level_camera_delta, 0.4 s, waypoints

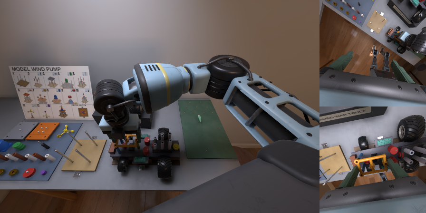R -125 393 218, 0 100 0, 100 0 1, 84. L -298 72 80, 0 100 0, 94 0 34, 110. Base. Head -20 45. Camera 536, 0 71 71, 100 0 0

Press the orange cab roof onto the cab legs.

R504522501500500500490 L500500500
